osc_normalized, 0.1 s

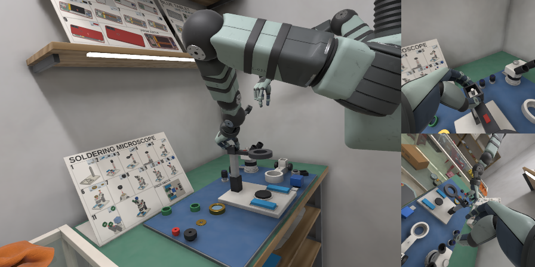R 471 -236 345, 0 0 -100, 9 100 0, 27, tips 13 12 104, 13 66 105, 5 36 62, -8 34 55. L 507 -18 208, -2 -61 -79, -100 0 2, 28, tips 13 -19 104, 19 -59 105, 5 -59 105, -8 -36 46. Base. Camera 41 677 420, 65 -74 -18, -76 -65 -11

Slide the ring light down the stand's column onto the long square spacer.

[0.000, 0.000, 0.000, 0.000, 0.000, 0.000, 0.33, 0.000, 0.000, 0.000, 0.000, 0.000, 0.000, 0.000, 0.000, 0.000, 0.000, 0.000, 0.000, -0.002, 0.002, -0.007, 0.000, 0.000, 0.000, 0.66, 0.000, 0.000, 0.000, 0.000, 0.000, 0.000, 0.000, 0.000, 0.000, 0.000, 0.000, 0.000, 0.000, 0.000, 0.000]
